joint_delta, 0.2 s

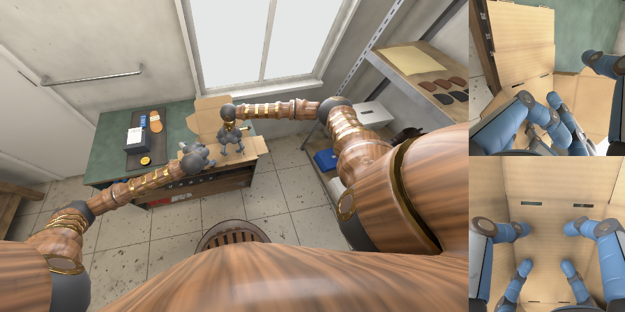R joints 37 69 -108 98 66 -77 -71, 625 -108 21, 0 0 -100, -74 67 0, 78, tips 0 -49 179, 49 0 179, -1 49 179, -48 -1 178. L joints 54 48 -116 128 3 -90 -58, 582 78 92, 64 0 -77, 54 71 45, 160, tips 0 83 179, -26 0 114, -7 -97 179, -13 0 179. Torso joints 373. Base. Camera 100 -15 841, 48 -11 -87, -22 -98 0

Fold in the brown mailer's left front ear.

R500496495497494505501499t500499500i497501500m501499500r499501501 L505512515536519473493512t500500500i500500500m512487496r500500500 B500500500
